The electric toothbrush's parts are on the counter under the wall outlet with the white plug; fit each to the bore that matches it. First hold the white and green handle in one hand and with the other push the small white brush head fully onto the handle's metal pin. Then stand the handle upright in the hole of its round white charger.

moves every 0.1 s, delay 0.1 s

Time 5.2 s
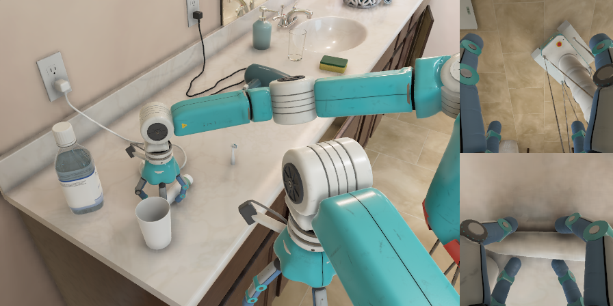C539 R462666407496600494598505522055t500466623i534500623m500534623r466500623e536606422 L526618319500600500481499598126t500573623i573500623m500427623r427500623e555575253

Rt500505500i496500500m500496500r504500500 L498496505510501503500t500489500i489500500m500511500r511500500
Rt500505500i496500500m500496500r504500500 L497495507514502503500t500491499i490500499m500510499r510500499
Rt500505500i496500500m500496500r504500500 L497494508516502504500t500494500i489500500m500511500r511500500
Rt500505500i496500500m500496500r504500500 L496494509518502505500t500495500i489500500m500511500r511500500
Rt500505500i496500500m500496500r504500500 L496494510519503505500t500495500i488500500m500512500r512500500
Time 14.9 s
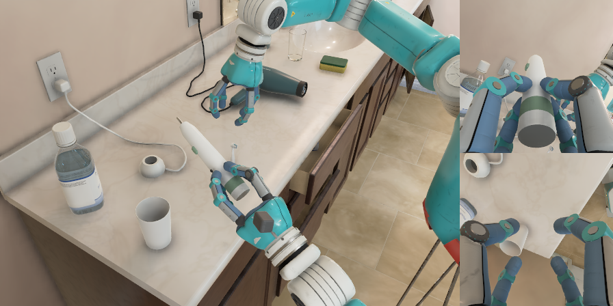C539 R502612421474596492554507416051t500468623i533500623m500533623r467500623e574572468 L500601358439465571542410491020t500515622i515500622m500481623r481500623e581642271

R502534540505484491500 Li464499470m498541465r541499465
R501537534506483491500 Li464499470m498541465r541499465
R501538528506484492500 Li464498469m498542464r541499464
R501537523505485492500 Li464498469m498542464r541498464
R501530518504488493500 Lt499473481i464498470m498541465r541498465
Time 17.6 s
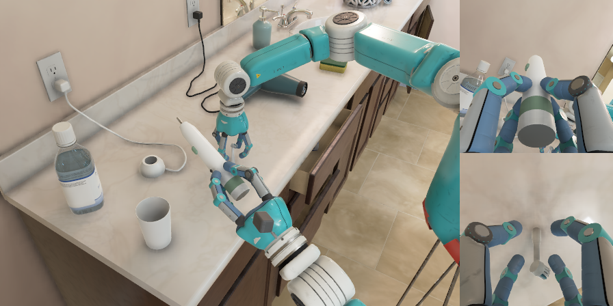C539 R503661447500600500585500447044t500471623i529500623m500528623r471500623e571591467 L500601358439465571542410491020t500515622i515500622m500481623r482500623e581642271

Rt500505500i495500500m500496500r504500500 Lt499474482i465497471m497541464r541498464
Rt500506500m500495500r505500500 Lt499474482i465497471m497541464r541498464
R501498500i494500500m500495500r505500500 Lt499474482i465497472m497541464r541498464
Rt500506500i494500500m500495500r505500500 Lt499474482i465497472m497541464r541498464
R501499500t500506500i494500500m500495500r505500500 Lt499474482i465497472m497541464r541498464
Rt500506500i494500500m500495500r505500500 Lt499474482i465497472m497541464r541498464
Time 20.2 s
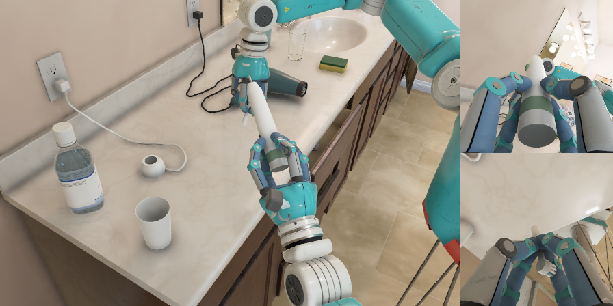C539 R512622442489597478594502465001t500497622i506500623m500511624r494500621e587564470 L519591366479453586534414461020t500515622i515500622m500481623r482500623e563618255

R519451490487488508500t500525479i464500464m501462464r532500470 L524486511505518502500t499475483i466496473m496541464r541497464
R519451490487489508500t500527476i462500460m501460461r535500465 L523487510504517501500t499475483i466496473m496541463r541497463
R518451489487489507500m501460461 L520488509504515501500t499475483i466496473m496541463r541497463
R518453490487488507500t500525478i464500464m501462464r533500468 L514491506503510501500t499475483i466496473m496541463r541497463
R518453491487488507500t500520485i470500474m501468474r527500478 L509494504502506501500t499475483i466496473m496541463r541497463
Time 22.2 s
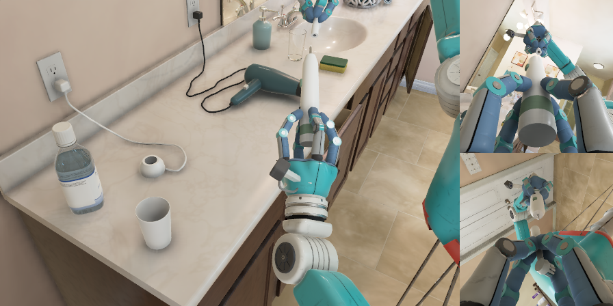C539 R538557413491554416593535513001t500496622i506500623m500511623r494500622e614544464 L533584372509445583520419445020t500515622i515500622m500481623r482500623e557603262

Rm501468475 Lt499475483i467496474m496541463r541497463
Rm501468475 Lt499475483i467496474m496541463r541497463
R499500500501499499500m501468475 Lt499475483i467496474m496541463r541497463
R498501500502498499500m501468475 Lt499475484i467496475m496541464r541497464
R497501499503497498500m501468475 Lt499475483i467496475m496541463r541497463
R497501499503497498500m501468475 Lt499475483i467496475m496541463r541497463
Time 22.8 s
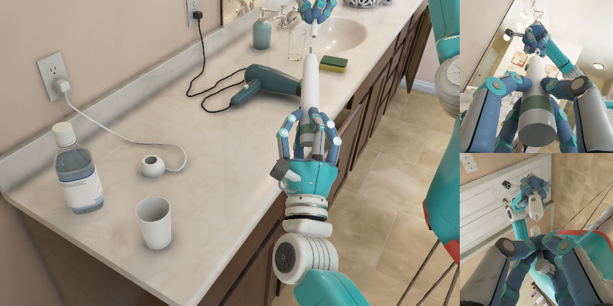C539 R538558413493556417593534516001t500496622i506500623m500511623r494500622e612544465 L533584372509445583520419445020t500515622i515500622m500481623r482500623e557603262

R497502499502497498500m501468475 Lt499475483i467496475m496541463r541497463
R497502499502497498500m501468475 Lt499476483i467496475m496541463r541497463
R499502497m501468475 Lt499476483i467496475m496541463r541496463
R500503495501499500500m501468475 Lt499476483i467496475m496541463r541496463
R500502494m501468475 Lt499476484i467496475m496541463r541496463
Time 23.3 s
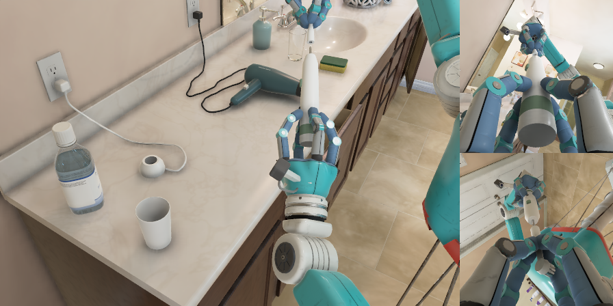C539 R536560412499559419593530521001t500496622i506500623m500511623r494500622e606547466 L533584372509445583520419445020t500515622i515500622m500481623r482500623e557603262

R500502494m501468475 Lt499476484i467495475m496541463r541496463
R500502495m501468475 Lt498476484i467495475m496541463r541496463
R501502496m501468475 Lt498476484i467495475m496541463r541496463
Rm501468475 Lt498476484i467495475m496541463r541496463
R501499499m501468475 Lt498476484i467495475m495541463r541496463
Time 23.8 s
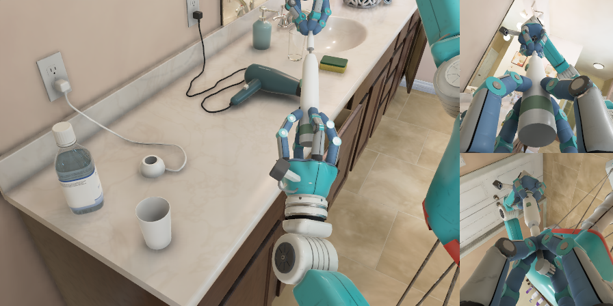C539 R536561409499559420593530521001t500496622i506500623m500511623r494500622e605547466 L533584372509445583520419445020t500515622i515500622m500481623r482500623e557603262

Rm501468475 Lt498476484i467495476m495541463r541496464
Rm501468475 Lt498476484i467495476m495541463r541496464
Rm501468475 Lt498476484i467495475m495541463r541496463
R501500498m501468475 Lt498476484i467495476m495541463r541496463
R501502495m501468475 Lt498476484i467495476m495541463r541496463
R500503493t500522483i469500472m501467472r529500476 Lt498476484i467495476m495541463r541496464
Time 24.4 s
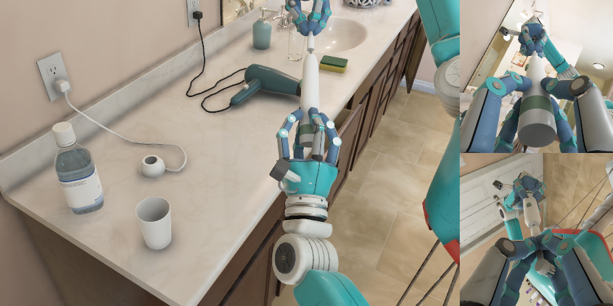C539 R536562408499559420593530521001t500496622i506500623m500511623r494500622e605547466 L533584372509445583520419445020t500515622i515500622m500481623r482500623e557603262

R500504492t500524480i466500467m501464467r532500471 Lt498476484i467495476m495541463r541496464
R500505491t500526477i463500462m501461463r534500467 Lt498476484i468495476m495541463r541496464
R501505491t500527476i462500460m501460461r535500465 Lt498476484i468495476m495541463r541496464
R501505490m501461461 Lt498476484i468495476m495541463r541496464
R500505489m501461461 Lt498476484i468495476m495541463r541496464
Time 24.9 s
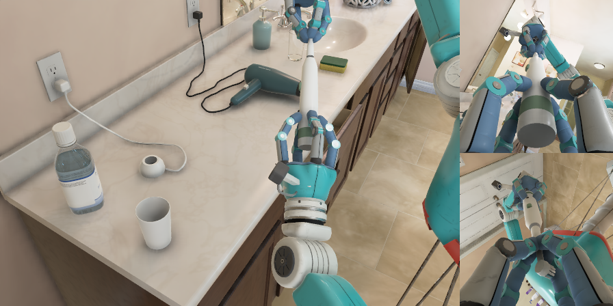C539 R536563405499559420593530521000t500497622i506500623m500510623r494500621e605547466 L532585371509446583520419445020t500515622i516500622m500481623r482500622e557603262

R500506489m501461461 Lt498476484i468495476m495541463r541496464
R500506489m500461462 L504494506501501500500t500472479i463500468m500540467r540500467
R501504492 L504494506
hold
R502502497
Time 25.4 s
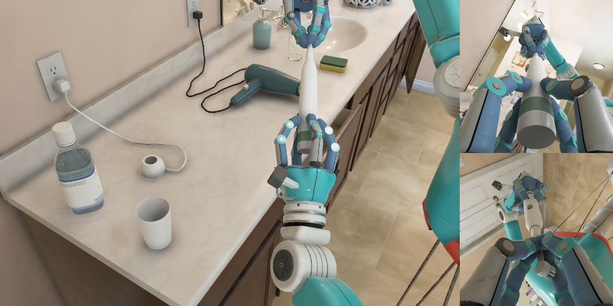C539 R535565403499560420593531521000t500497622i506500623m500510623r494500621e604548466 L532586370509445583520419445020t500515622i515500622m500481623r482500622e557604261

R502500499
R502497502
R502496504
R502496505
R502496505
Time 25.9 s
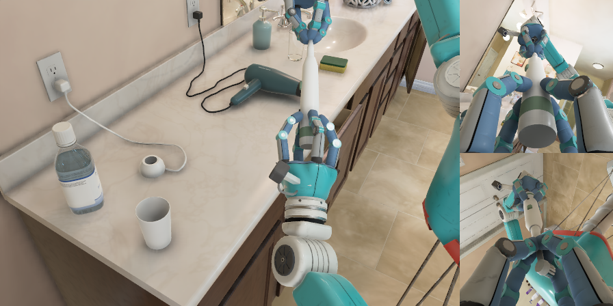C539 R536564405499559420593530521000t500497622i506500623m500510623r494500621e604547466 L533584372510445583520419444020t500515622i515500622m500481623r482500623e557603262

R501496504500500500500t500525479i464500465m500463466r533500469
Rt500520485i470500474m500468475r527500478
Rt500522482i467500470m500466471r530500474
Rt500525479i465500465m500463466r533500469
Rt500521484i470500474m500468475r528500477
R501499500t500508496i488500493m500488494r511500494
R501499499t500499500i501500500m500501500r499500500
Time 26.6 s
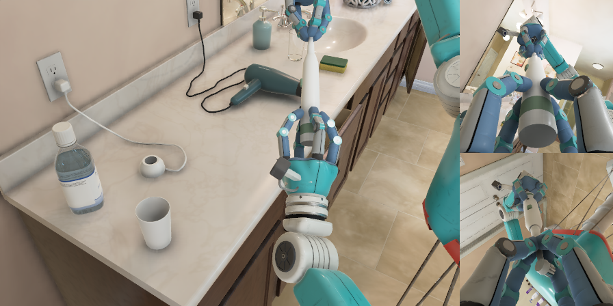C539 R536563406499559420593530521001t500496622i506500623m500511623r494500621e605547466 L533584372510445583520419444020t500515622i515500622m500481623r482500623e557603263

Rt500498500i502500500m500502500r498500500
Rt500496499i502500499m500502499r496500500
Rt500496500i503500499m500503499r496500500
Rt500487500i511500499m500511499r486500500
R500499500t500479501i519500500m500518500r476500500
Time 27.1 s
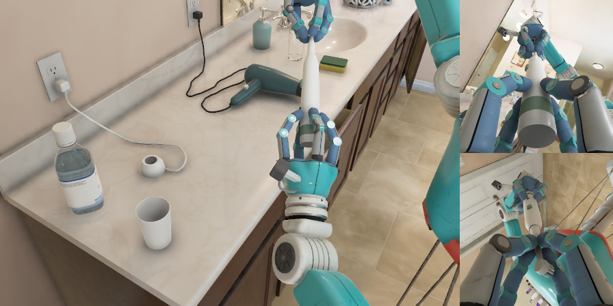C539 R536563406499559420593530521010t500491622i511500623m500514623r489500622e605547466 L533584372510445583520419444020t500515622i515500622m500481623r482500623e557603262

Rt500475501i526500500m500524500r472500501
Rt500478500i523500500m500520500
Rt500486500m500512500r488500501
hold
R500498501i503500500
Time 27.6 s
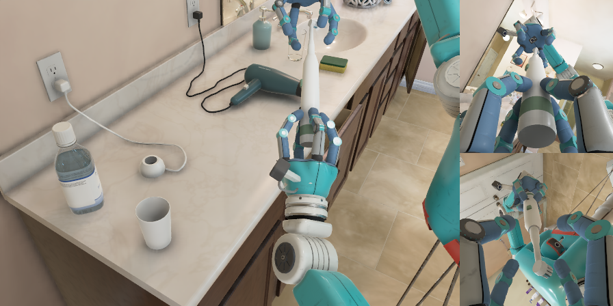C539 R535563406499559420593530521064t500462623i538500623m500539623r461500623e605547466 L533584372510445583520419444020t500515622i515500622m500481623r482500623e557603262

R496495504501500501500 L498498498500498500500
R490491507503500503500 L494498496500495500500
R483486512505502506500 L489498493501493500500
R477482514506505509500 L486499492501491500500
R473483509507507512500 L484498490500489500500
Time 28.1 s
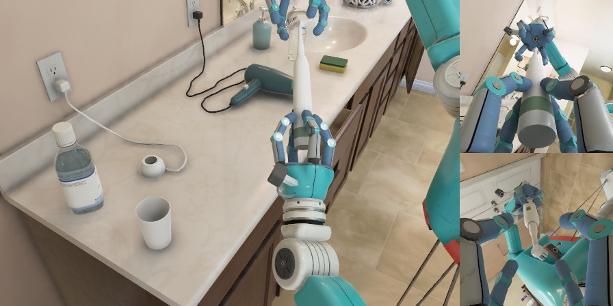C539 R530559410494563423591535521066t500460623i540500623m500540623r460500623e600550467 L529584370503444583524420445020t500515622i515500622m500481623r482500623e558605261

R470486500508507514500 L481498488500488500500
R468489490508508515500 L478498487501486500500
R468493483507508516500e467518498 L477498487501485500500
R469495478507508517500e472511495 L478498487500485501500
R472496476506507517500 L478497486501485501500
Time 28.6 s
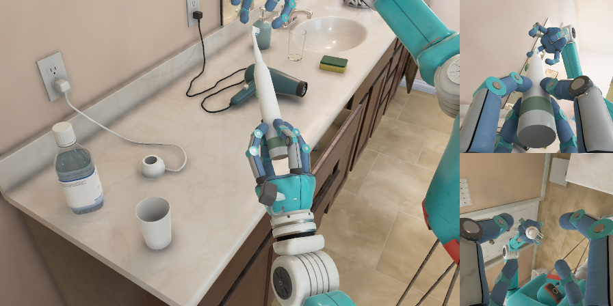C539 R512554407466568435582555515066t500460623i540500623m500540623r460500623e584560468 L517584363482444581537420453020t500515622i515500622m500481623r482500623e560611256

R473497475505507517500 L477497486501485500500
R473500475503507517500 L477498487501485500500
R475505469502507518500 L477498487500485500500
R478510464502507518500 L477497487500485500500e510520509
R482516460501506517500 L478497487501485501500
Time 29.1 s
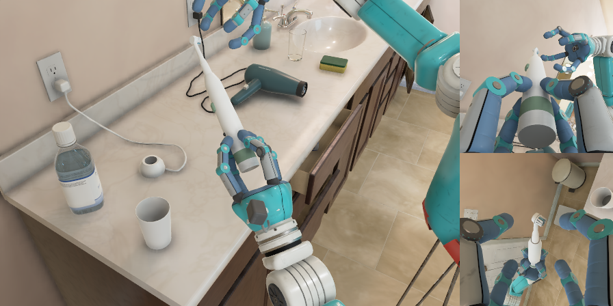C539 R497555392438557446563577510066t500460623i540500623m500540623r460500623e572564465 L504583356461444573549420465020t500515622i515500622m500481623r482500623e564620256

R484521456500504515500 L477498487501485501500
R485524454499501513500 L477497487501485500500
R483524455498499512500 L477497487501485500500
R479522459498497509500 L478498488501486500500
R473519463499495507500 L480497489501487500500
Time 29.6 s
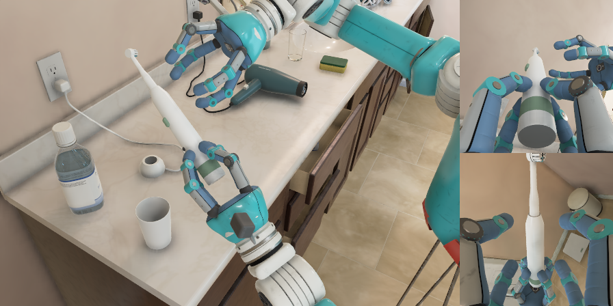C539 R486567368424539448542590507066t500460623i540500623m500540623r460500623e558573457 L490583348443443559557421478020t500515622i515500622m500481623r482500623e569628264

R468513469499493504500 L482498490500488500500
R467509475500491502500 L485498491500490500500
R472505481500493501500 L489498494500492500500
R480502486500495501500 L493498496500494500500
R490500493
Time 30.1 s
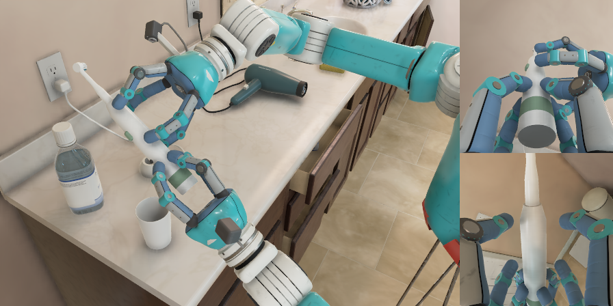C539 R470573352430535438537592512066t500460623i540500623m500540623r460500623e544582444 L481583343433443547560421489020t500515622i515500622m500481623r482500623e571630271

R498499498500499500500
L502498500501500501500
hold
hold
R504498501500501501500t500504500i496500500m500495500r504500500e502497503 L501497500
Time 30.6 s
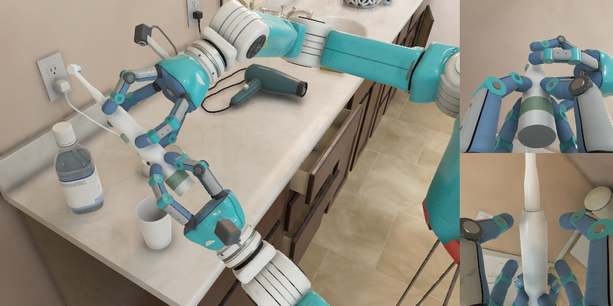C539 R469573351431535437536592512066t500460623i540500623m500540623r460500623e542583442 L481583342432442545561421490020t500515622i515500622m500481623r482500623e571630272

R507497502500501502500t500505500i495500500r505500500
R508497501501501503500t500505500i495500500m500495500r505500500
R506497501t500505500i495500500m500494500r505500500
Rt500505500i495500500m500494500r506500500
Rt500505500i495500500m500494500r506500500
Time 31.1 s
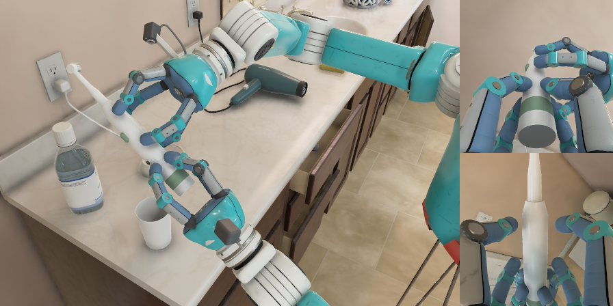C539 R471573352429534438534593513054t500467623i534500623m500534624r466500623e543582443 L481583342432442546561421490020t500515622i515500622m500481623r482500623e571630273

Rt500505500i495500500m500494500r506500500
Rt500505500i495500500m500494500r506500500
Rt500505500i495500500m500494500r506500500
Rt500505500i495500500m500494500r506500500
Rt500505500i495500500m500494500r501500500
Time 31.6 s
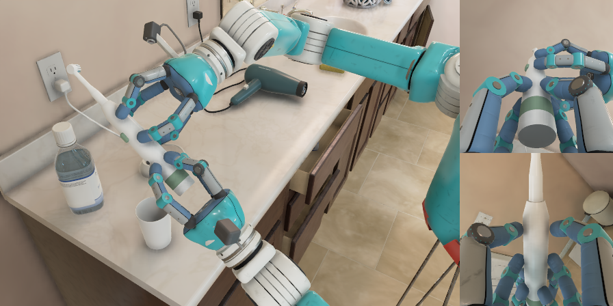C539 R471573352429534438534593513039t500474623i527500623m500526624r473500624e544582443 L481583342432442546560421490020t500515622i515500622m500481623r482500623e571630273

Rt500501500i495500500m500499499r500500499
Ri495500500 Lt500478486i470500478m500534477r534500476
Rt500513494i484500493m500480491r520500492 L502499500t500492496i488500494m500513494r513500494
Rt500525487i469500482m500465480r535500481 Lt500501500i501500500m500499500r499500500
Rt500533479i460500469m500457468r543500469 Lt500502500i502500500m500498500r498500500
R501498501t500531480 L502499500t500503500i503500500m500498500r498500500
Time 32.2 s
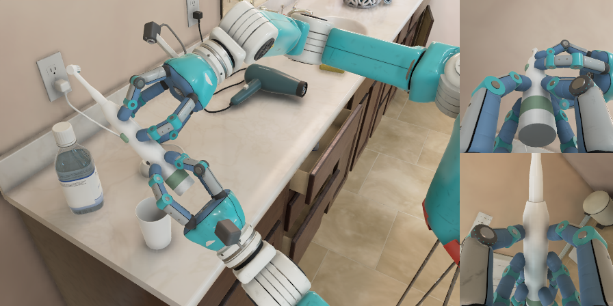C539 R471573352429534438534593513031t500478623i522500623m500522623r476500623e544582443 L481583342432442545561421490024t500516622i517500622m500479623r480500623e571630272

R498495503t500529481 L505501497t500504500i503500500m500497500r497500500
R493491507500500501500 L511506494t500513500i513500500m500489499r488500499
R485487515501500502500 L521514487t500521501i521500501m500478499r481500500
R480488524502501503500 L529519481t500526501i527500501m500473499r475500500
R484500533505502507500 L535515476t500523500i524500500m500478500r478500500
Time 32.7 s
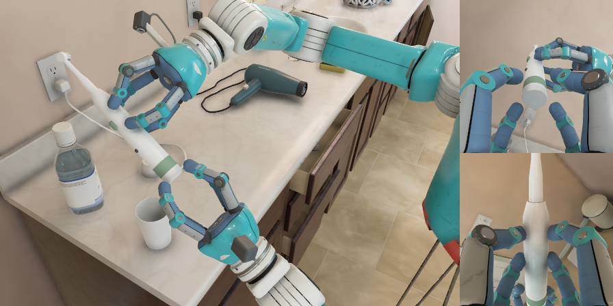C539 R466570356429534438532594514030t500479622i522500623m500523623r476500623e544581444 L487588338432442545560421490054t500533623i531500623m500465623r467500623e575636270

R490514540508502511500 L537508476m500488500
R494524544510503513500 L530502482
R497527543511503513500 L519499489i504500500
R497528542511503512500 L508498495
R497528542510503512500e525504521 L503499498
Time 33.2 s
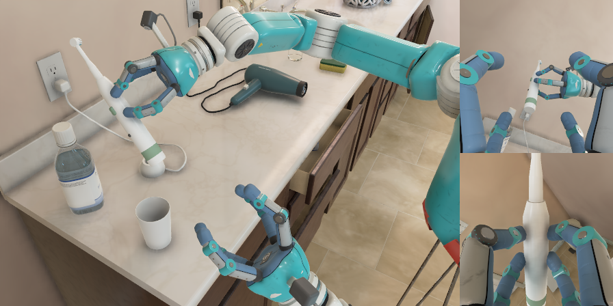C539 R460580378420527447514595528030t500479622i522500623m500522623r476500623e553584454 L501591329432442545560421490089t500551623i551500623m500449623r449500623e590650264

R498528542510503513500
R498528542511502513500
R497528541510502512500
R496528541510503512500
R497528542510503512500
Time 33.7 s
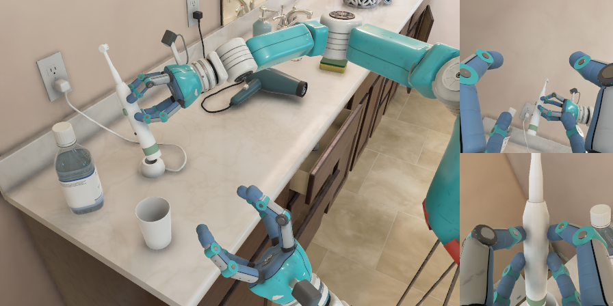C539 R458596401412517456494589546030t500479622i522500623m500522623r476500623e565588464 L501591329432442545561421490089t500551623i552500623m500449623r448500623e590650264

R497528542510503512500
R495529542509503511500t500528482i461501469m499459468r541501470
R494530542508502510500
R493530541506502508500e506518499
R493529539505502507500
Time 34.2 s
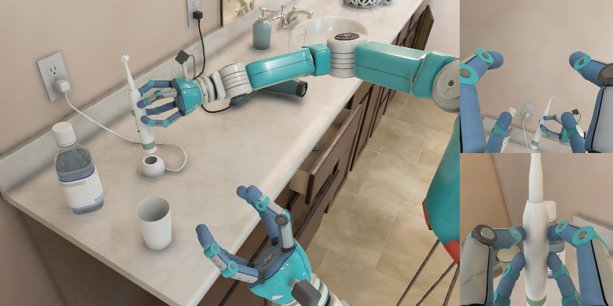C539 R454612424408506461480577560030t500479622i522500623m500522623r476500623e573602466 L501591329432442546561421490089t500551623i552500623m500449623r448500623e590650264

R493527536504502506500
R494525531504501505500
R495517522
R497509513501501502500
R500502506 L501498500
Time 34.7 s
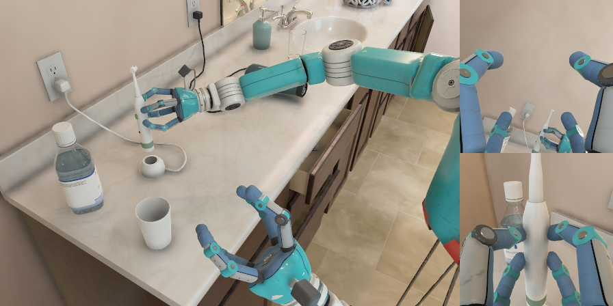C539 R451625440407500464475571565030t500479622i522500623m500522623r476500623e572606464 L501591329432442545561421490089t500551623i552500623m500449623r448500623e590650264

R501500502
Ri461501468m499459468r541501470
hold
hold
hold
R501503501
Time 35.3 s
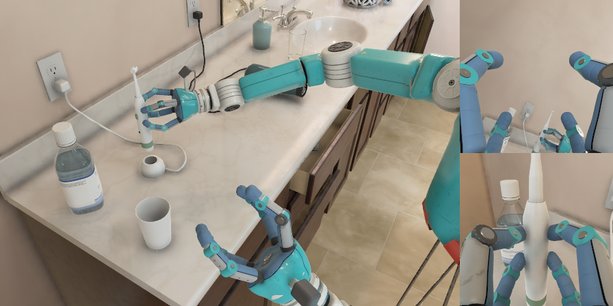C539 R451626441407500464475571566030t500479622i522500623m500522623r476500623e571607464 L501591329432442545561421490089t500551623i552500623m500449623r448500623e590650264

R501509502501500499500
R501513502
R501514501
R501514501i461501467m499459468r541501470
R501513501i461501467m499459468r541501470
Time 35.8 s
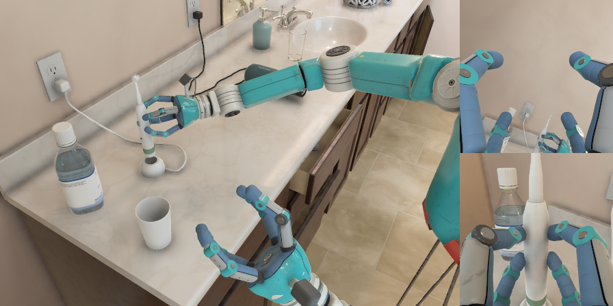C539 R451633441407501464475571566030t500479622i522500623m500522623r476500623e571609463 L501591329432442545561421490089t500551623i552500623m500449623r448500623e590650264

R501510501t500528483i461501467m499459468r541501470e496501497
R501509500i461501467m499459468r541501470
R500509501i461501467m499459468r541501470
R501510499i461501467m499459468r541501470
R501508500i461501467m499459468r541501470
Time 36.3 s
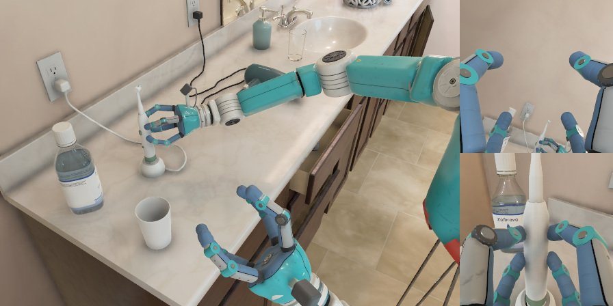C539 R451639442407501464475571566030t500479622i522500623m500522623r476500623e569611461 L501591329432442545561421490089t500551623i552500623m500449623r448500623e590650263

R501507500i461501467m499459468r541501470
R501503500i461501467m499459468r541502470
Ri461501467m499459468r541502470
Ri461501467m499459468r541502470
Ri461502467m499459468r541502470
Rt500522488i467501477m499466478r533501480
Rt500508497i487501494m499487495r513501495
Rt500499500i501500500m500501500r499500500
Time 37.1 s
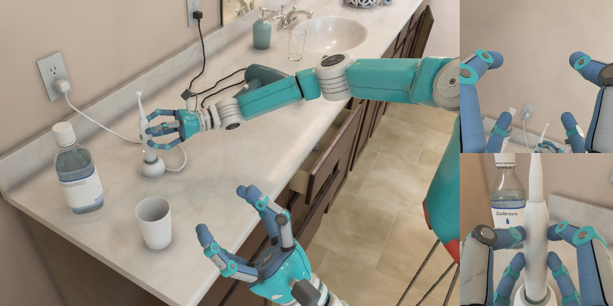C539 R451642442407501464475571566031t500478622i522500623m500523623r476500623e568613460 L501591329432442545561421490089t500551623i552500623m500449623r448500623e590650263

R501497500t500498500i502500500m500502500r498500500
Rt500497500i503500500m500503500r497500500
R505498502t500497500i504500500m500504500r496500500
R511498504t500487500i514500500m500514499r488500500
R520496507t500479500i521500500m500521499r480500500
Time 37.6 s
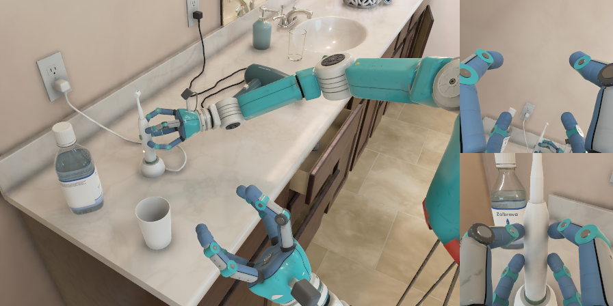C539 R451642442407501464475571566038t500475623i525500623m500526623r473500623e569613460 L501591329432442545561421490089t500551623i552500623m500449623r448500623e590650263

R528493510t500476500i524500500m500523500r478500500
R535487512t500484500
R537483513
R535481512
R530482510
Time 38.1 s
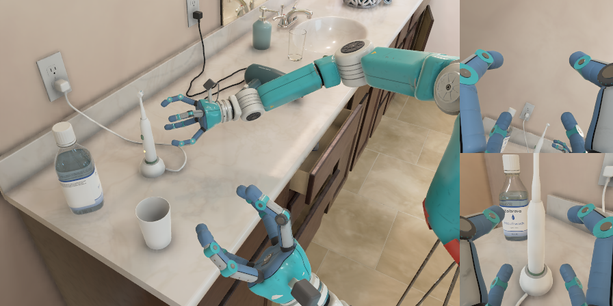C539 R466637448407501464476571566087t500449623i550500623m500550623r450500623e583608469 L501591329432442545561421490089t500551623i552500623m500449623r448500623e590650263

R522486507t500499500
R514491505
R506495502
hold
hold
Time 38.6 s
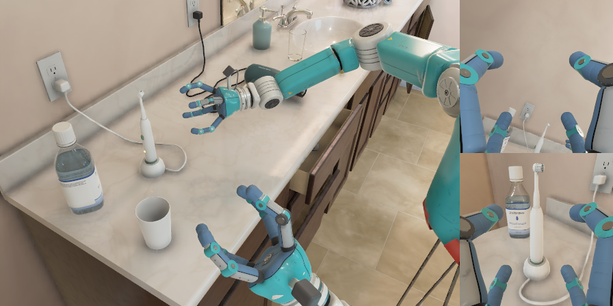C539 R476632452407501464476571566089t500448623i552500623m500551623r449500623e593600474 L501591329432442545561421490089t500551623i552500623m500449623r448500623e590650263

hold
hold
hold
hold
hold
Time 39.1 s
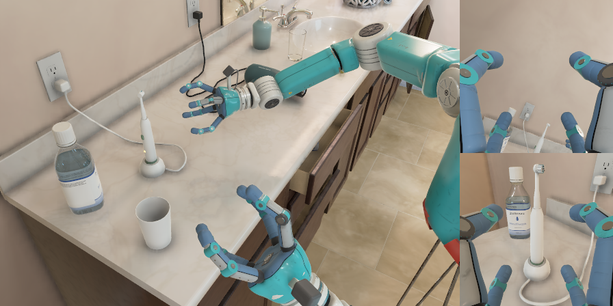C539 R476632452407501464475571566090t500448623i552500623m500551623r449500623e592600474 L501591329432442545561421490089t500551623i552500623m500449623r448500623e590650264

hold
hold
hold
hold
hold
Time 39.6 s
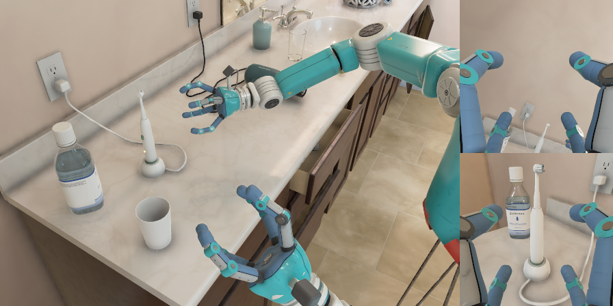C539 R476632452407501464475571566090t500448623i552500623m500551623r449500623e592600474 L501591329432442545561421490089t500551623i552500623m500449623r448500623e590650264

hold
hold
hold
hold
hold
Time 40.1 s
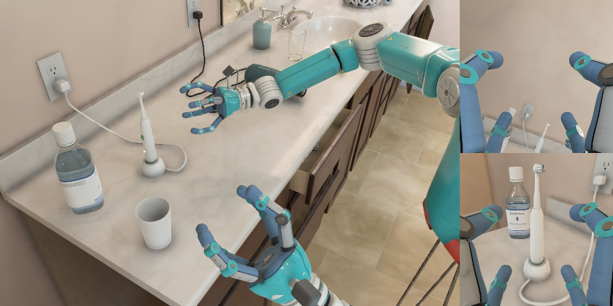C539 R476632452407501464475571566090t500448623i552500623m500551623r449500623e592600474 L501591329432442545561421490089t500551623i552500623m500449623r448500623e590650264

done
